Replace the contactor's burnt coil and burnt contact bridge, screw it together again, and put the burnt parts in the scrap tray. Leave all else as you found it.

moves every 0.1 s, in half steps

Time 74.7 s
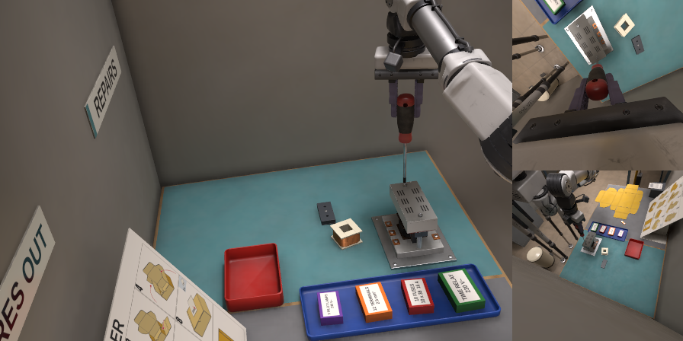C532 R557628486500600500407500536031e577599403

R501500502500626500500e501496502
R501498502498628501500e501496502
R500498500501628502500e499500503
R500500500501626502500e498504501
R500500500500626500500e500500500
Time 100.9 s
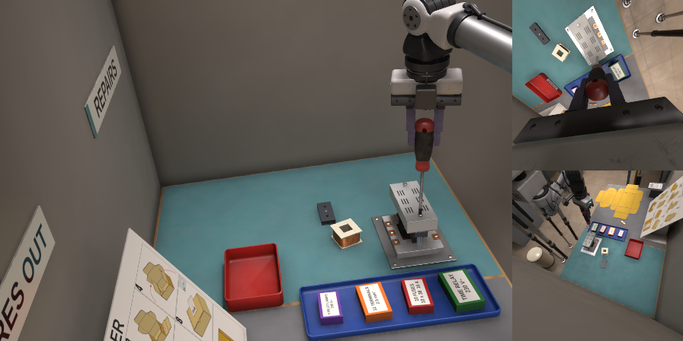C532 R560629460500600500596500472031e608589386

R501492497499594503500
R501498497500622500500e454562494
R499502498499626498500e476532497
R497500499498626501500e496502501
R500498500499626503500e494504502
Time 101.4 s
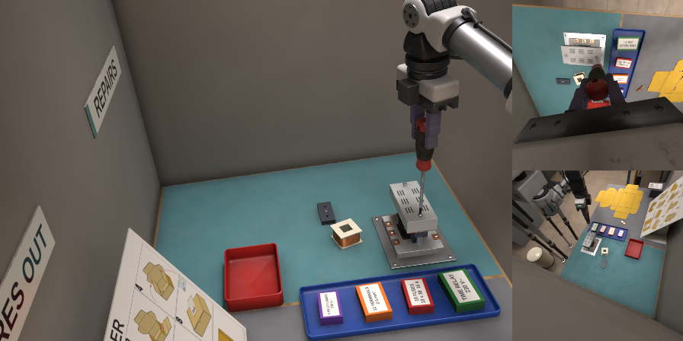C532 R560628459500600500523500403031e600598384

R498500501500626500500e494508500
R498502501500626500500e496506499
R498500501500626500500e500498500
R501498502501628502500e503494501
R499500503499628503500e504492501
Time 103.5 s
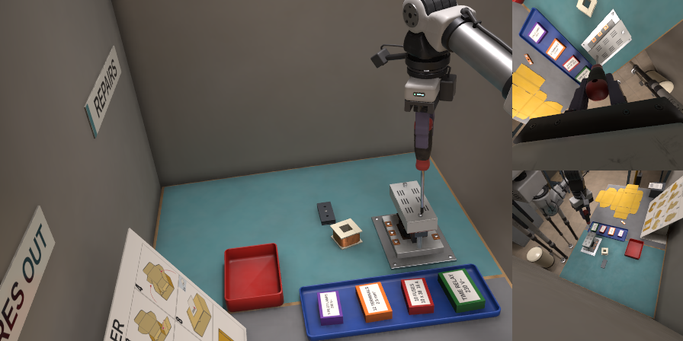C532 R560628460500600500544500590031e600599385

R498500501
R497500503
R499502503
R500506500499500503500
R500510500
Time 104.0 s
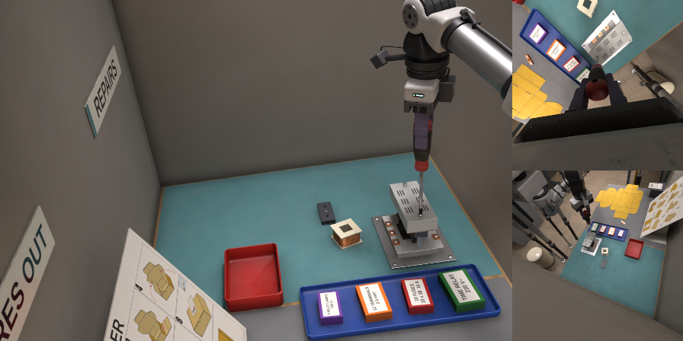C532 R560629461499600500544500590031e599599385

R500510500500492500500
R498508501500450500500e521474500
R498508501499404498500e541446504
R496508501499378498500e540442508
R497506499500374500500e523468505
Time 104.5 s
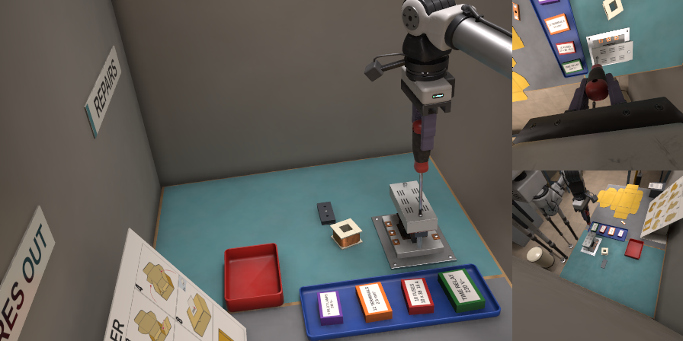C532 R559629461500600500490500600031e605591386

R497506499500374500500e509490501
R497506499502372499500e502500499
R497506499502372499500e500502500
R497506499500372500500e497506499
R497506499500372500500e497508497
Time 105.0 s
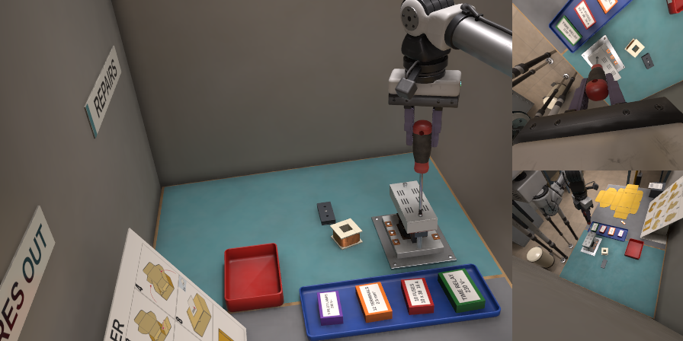C532 R559629460500600500406500535031e606590386

R497506499502372499500e499508496
R499506498502372499500e501504497
R499506498500372500500e510494499
R499506498500372500500e510494499
R499506498500370500500e506500498
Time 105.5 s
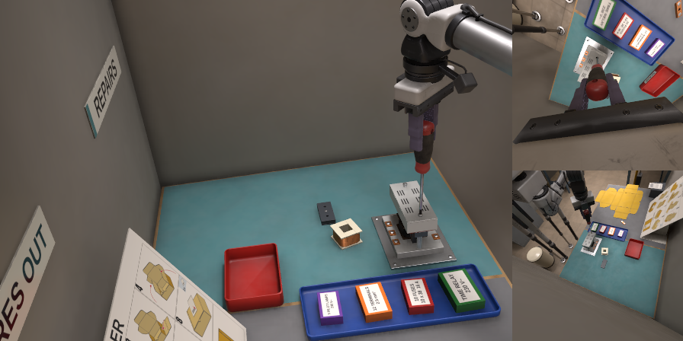C532 R559629460501600500428501431031e607589386

R499506498500372500500e501506496
R500506500500372500500e501506496
R502506499498372501500e503502497
R502506499498372501500e504500499
R500506500500372500500e504498499
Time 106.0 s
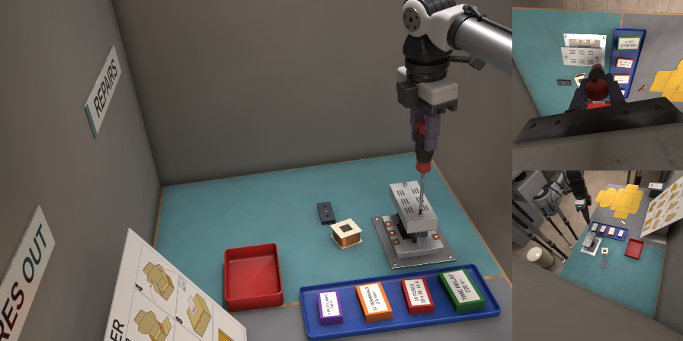C532 R560629460501600501542500409031e607590385

R500506500500372500500e502500499
R501506502498372501500e502500499
R501506502498380501500e496506499
R500506500498422501500e493508498
R499506498500466500500
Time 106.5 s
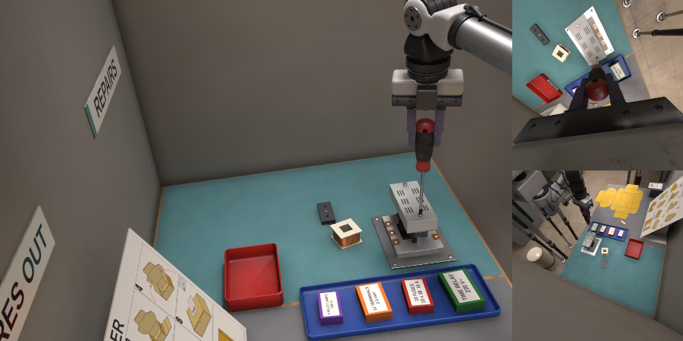C532 R560629460500600501597500476031e607590385

hold
hold
R500498500
R500492500498510501500
R499492498498550501500
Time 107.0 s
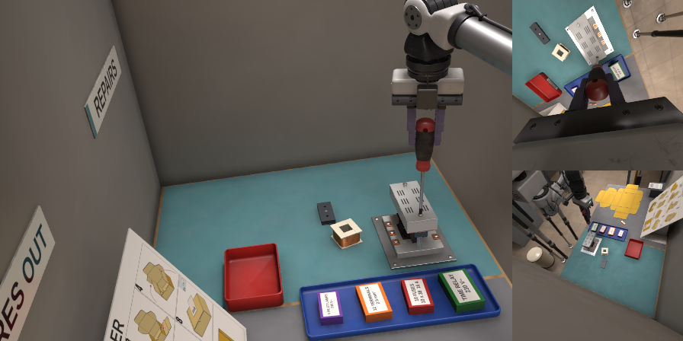C532 R560628460500600500596500472031e607590385

R499494498498596501500
R497500499500620500500e456558495
R496502499500626500500e477530499
R497500499500626500500e492508501
R500498500498626501500e498498501
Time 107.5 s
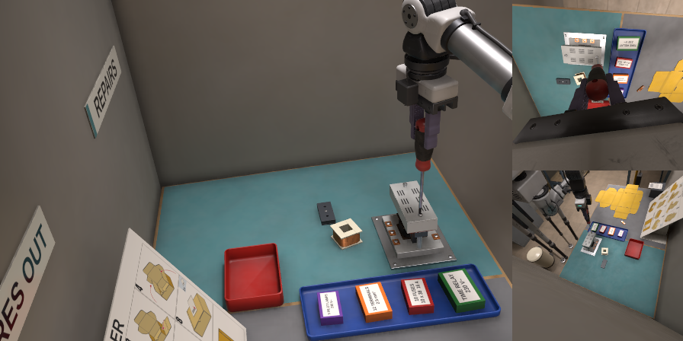C532 R559628460500600500523500403031e599600384

R498500501501626502500e501496502
R498500501501628502500e503496501
R498500501500628500500e503494501
R498500501498626501500e503492501
R499500503499626503500e501494502
